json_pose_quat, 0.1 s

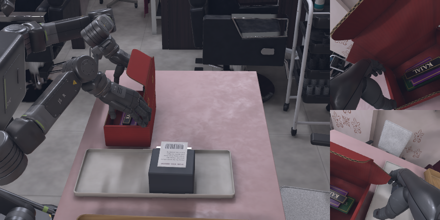R 504 -156 148, 1 29 -96, 100 -4 0, 79, tips 15 0 124, 21 94 125, 4 94 125, -12 94 122, -27 94 107. L 471 106 89, 0 -1 -100, -100 -7 0, 78, tips 14 1 124, 20 -93 125, 4 -92 125, -12 -94 122, -28 -95 107. Base. Camera 709 -1306 908, -7 84 -54, 100 7 -3
{"right": {"position": [0.504, -0.156, 0.148], "rotation": [0.105, -0.715, -0.683, -0.106], "gripper": 0.079, "thumb": [0.015, 0.000, 0.124], "index": [0.021, 0.094, 0.125], "middle": [0.004, 0.094, 0.125], "ring": [-0.012, 0.094, 0.122], "little": [-0.027, 0.094, 0.107]}, "left": {"position": [0.471, 0.106, 0.089], "rotation": [0.002, 0.730, -0.684, 0.003], "gripper": 0.078, "thumb": [0.014, 0.001, 0.124], "index": [0.020, -0.093, 0.125], "middle": [0.004, -0.092, 0.125], "ring": [-0.012, -0.094, 0.122], "little": [-0.028, -0.095, 0.107]}, "base": [0.000, 0.000, 0.000]}

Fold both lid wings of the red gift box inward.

{"right": {"position": [0.483, -0.148, 0.145], "rotation": [0.106, -0.715, -0.684, -0.105], "thumb": [0.014, 0.000, 0.124], "index": [0.021, 0.094, 0.126], "little": [-0.027, 0.095, 0.107]}, "left": {"position": [0.470, 0.106, 0.076], "rotation": [0.003, 0.728, -0.685, -0.002], "gripper": 0.075, "thumb": [0.015, -0.002, 0.124], "index": [0.021, -0.092, 0.125], "little": [-0.027, -0.095, 0.108]}}
